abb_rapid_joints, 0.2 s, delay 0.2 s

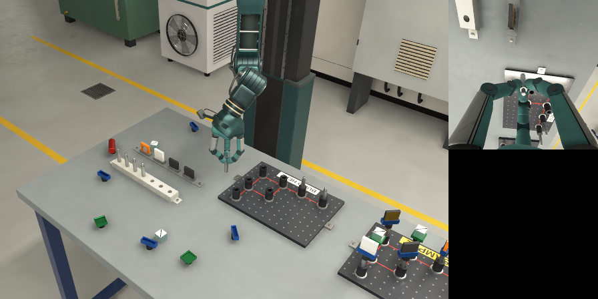R joints -40 -10 124 -35 -91 -126, 322 121 966, 1 0 -100, -93 36 -1, 5, tips 0 -11 152, 10 6 152, -9 5 152. Torso joints 832. Base. Camera 1156 784 1768, -63 -51 -59, -64 77 2
MoveAbsJ [-40.0,-10.1,123.6,-34.7,-91.0,-126.3], vmax, fine, tool0;
g_MoveTo 5.4;
Set_thumb [0.0,-11.2,151.6];
Set_index [9.9,5.7,152.2];
Set_middle [-8.9,5.1,152.0];
Set_torso [832.0];
Set_base [0.0,0.0,0.0];

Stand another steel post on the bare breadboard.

MoveAbsJ [-62.9,-7.3,121.1,-40.4,-101.9,-112.8], vmax, fine, tool0;
g_MoveTo 19.0;
Set_thumb [0.0,10.5,137.8];
Set_index [-17.9,-10.2,129.4];
Set_middle [19.0,-11.8,129.2];
